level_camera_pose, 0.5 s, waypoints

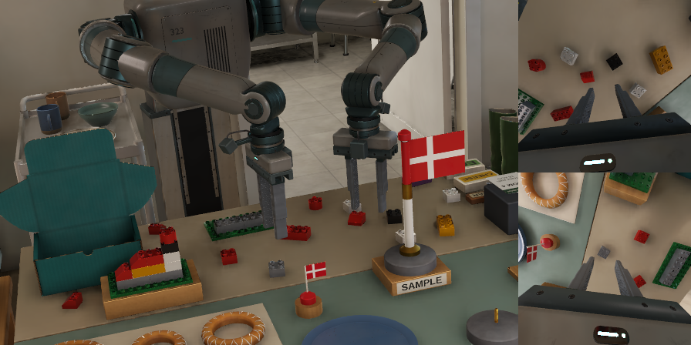R -45 729 1570, -1 100 0, -37 0 93, 50. L 159 769 1724, 0 100 0, 89 0 -47, 50. Base. Camera 832, -4 36 93, 99 10 0
R489682642499600500463500593050 L540692681500600500589500453050 B500500500

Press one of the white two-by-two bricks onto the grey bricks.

R503685664 L578694674500600500600500490050
